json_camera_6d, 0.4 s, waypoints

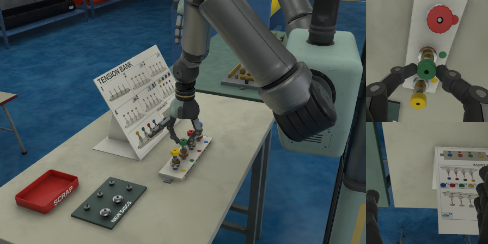R 21 -335 1509, 1 89 46, -30 44 -85, 126, tips 0 -75 145, 23 74 147, 0 74 147, -23 74 147. L 2 56 1229, -3 89 46, 96 15 -23, 22, tips 0 20 146, 23 -102 129, 0 -19 147, -23 -102 129. Base. Camera 701, -1 -89 -46
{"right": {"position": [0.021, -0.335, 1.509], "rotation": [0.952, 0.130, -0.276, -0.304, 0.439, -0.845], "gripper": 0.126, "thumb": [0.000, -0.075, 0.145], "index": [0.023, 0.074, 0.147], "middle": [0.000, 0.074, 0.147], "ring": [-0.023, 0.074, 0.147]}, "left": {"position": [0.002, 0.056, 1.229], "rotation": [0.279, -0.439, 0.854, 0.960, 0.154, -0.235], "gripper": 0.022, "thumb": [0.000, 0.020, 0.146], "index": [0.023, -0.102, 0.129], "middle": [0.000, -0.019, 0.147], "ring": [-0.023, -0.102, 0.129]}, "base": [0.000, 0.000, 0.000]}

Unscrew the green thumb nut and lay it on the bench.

{"right": {"position": [0.021, -0.335, 1.509], "rotation": [0.952, 0.131, -0.275, -0.304, 0.440, -0.845], "gripper": 0.126, "thumb": [0.000, -0.075, 0.145], "index": [0.023, 0.074, 0.147], "middle": [0.000, 0.074, 0.147], "ring": [-0.023, 0.074, 0.147]}, "left": {"position": [0.002, 0.056, 1.230], "rotation": [-0.151, -0.452, 0.879, 0.988, -0.042, 0.148], "gripper": 0.006, "thumb": [0.000, 0.015, 0.143], "index": [0.023, -0.096, 0.135], "middle": [0.000, -0.012, 0.144], "ring": [-0.023, -0.096, 0.135]}, "base": [0.000, 0.000, 0.000]}
